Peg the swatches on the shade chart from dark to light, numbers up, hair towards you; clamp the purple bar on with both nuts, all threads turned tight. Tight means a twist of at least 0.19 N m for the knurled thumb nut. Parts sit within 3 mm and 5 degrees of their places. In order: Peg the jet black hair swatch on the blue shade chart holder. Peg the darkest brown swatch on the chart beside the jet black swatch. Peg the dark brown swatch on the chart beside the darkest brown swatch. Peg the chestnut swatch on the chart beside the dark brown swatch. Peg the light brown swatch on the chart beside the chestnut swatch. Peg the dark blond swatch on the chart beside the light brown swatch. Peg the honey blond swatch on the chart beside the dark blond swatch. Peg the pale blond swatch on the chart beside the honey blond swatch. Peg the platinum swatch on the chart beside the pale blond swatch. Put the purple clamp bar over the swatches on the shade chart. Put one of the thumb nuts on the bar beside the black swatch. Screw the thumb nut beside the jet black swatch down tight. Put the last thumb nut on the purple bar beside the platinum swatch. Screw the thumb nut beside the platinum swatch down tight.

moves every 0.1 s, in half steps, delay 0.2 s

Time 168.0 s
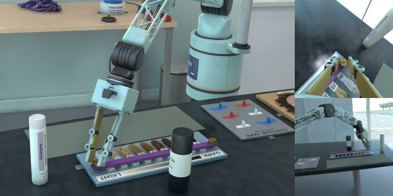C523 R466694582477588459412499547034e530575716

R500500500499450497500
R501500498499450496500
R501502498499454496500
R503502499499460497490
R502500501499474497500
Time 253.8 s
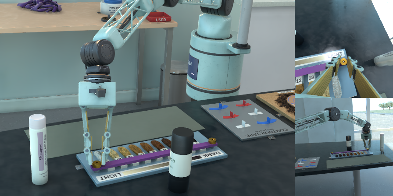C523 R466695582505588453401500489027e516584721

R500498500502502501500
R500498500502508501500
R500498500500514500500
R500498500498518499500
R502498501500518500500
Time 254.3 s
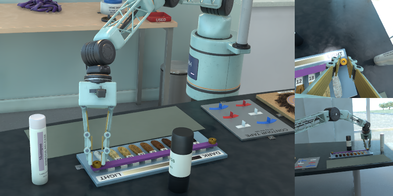C523 R466695582503589454400500492026e516584721

R502498501503512499500
hold
hold
R500498500499514497500
R500498500500524500500
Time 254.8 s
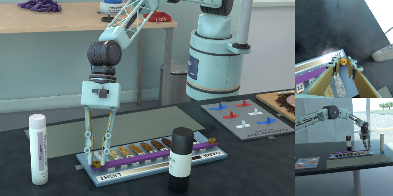C523 R466695582498588453400500503026e519580720

R502498501500520500500
R502498501501508498500
hold
hold
R499498502501514498500
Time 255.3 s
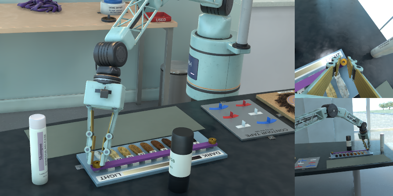C523 R466695582493588453401499514026e522576720

R501498503501526498500
R502498501501524498500
hold
R500498500499504496500
hold
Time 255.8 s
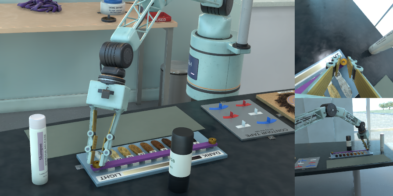C523 R466695582487588455403498525026e524575719

hold
R499498502499516497500
R500498500499528497500
R502498501499524497500
hold
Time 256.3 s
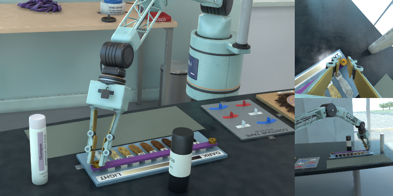C523 R466695582485588455405499530026e525575719

hold
R500500500500500500500
hold
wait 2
R500500500499500502511
hold
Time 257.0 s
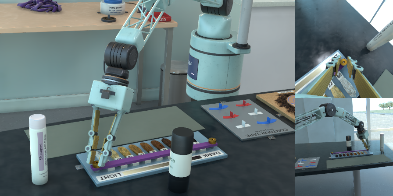C523 R466695582482588456407499537026e527574718

hold
R500498500502500501500
hold
R500490500501500498500
R501478503499502497500
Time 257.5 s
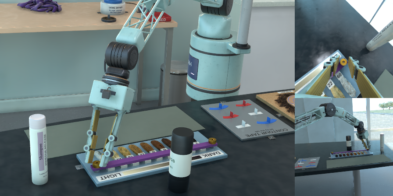C523 R466694582481588456407499537038e527574718

R501454509
R508434515501500498540
R514434539501492498540
R525446563498482499540
R531458584496476501540
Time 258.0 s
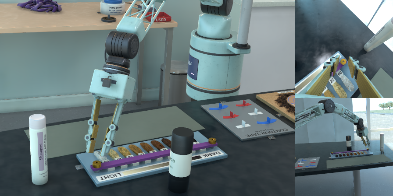C523 R467684584482588456407500537038e528566720

R535464592496474499540
R534470594499474497540
R533472589499474497535
R536472588499474497500
R534470587499476497500
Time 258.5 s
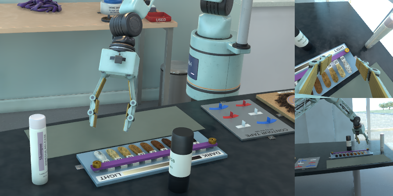C523 R476673607491585448401499517106e528536735

R534472587499476496500
R537472586499474496500
R533474583499476496500
R529476571499478497500
R524484554501482498500
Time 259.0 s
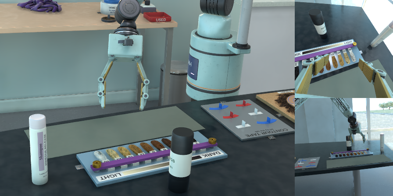C523 R484665630501582443400499496120e528517750

R515490537501488496500
R509494522501492496500
hold
R501502503
hold
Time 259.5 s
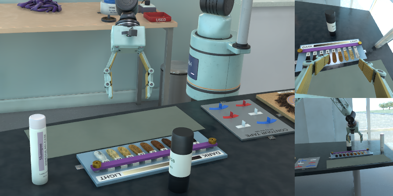C523 R489661641508581443401499485120e527509759

hold
hold
hold
hold
hold
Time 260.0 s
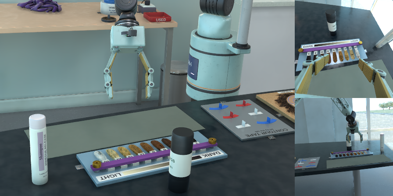C523 R489662641509582443401500485120e527509759

hold
hold
hold
hold
hold
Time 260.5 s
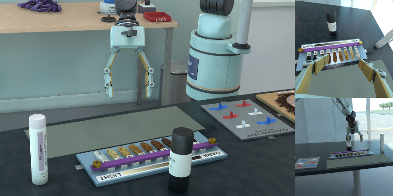C523 R489662641509582443401500485120e527509759

done
